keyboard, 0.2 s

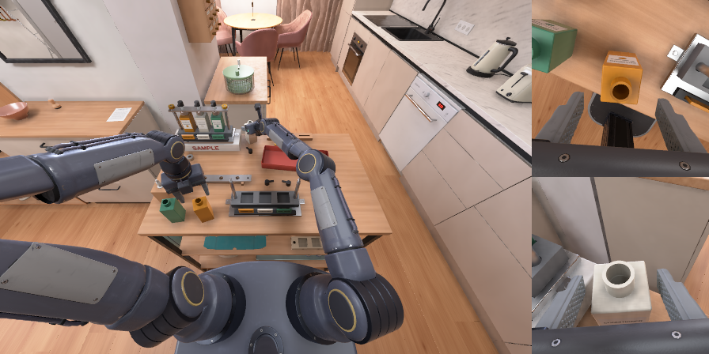R -83 584 783, -45 53 72, 85 0 52, 72. L -242 518 315, 0 100 0, 93 0 37, 72. Base. Head 0 53. Camera 683, 0 80 60, 100 0 0

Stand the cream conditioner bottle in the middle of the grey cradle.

R> x27
